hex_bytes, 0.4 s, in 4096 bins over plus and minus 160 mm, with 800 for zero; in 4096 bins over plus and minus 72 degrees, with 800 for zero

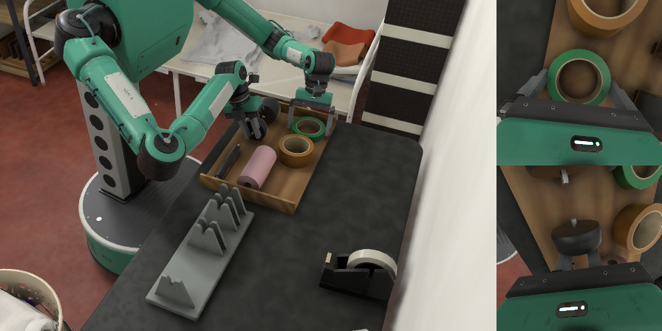R 38 947 1183, 33 94 -13, 87 -35 -36, 26. L 217 964 1240, -10 94 -33, -96 0 29, 110. Camera 992, 2 67 74, 100 -3 0

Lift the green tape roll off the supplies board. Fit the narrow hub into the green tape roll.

8018008008027FB80DFFF80380080280480080063A
